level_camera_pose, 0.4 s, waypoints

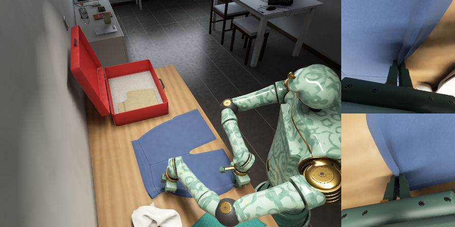R 280 1066 582, 0 100 -1, -24 1 97, 8. L -65 1064 565, -27 96 2, -1 1 -100, 6. Base. Camera 1080, -3 70 72, 100 4 0
R570766396500600499476501597008 L484766391473596502499501400006 B500500500

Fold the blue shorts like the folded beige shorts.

R569764398501600500476501597004 L483764392474597502499502400007
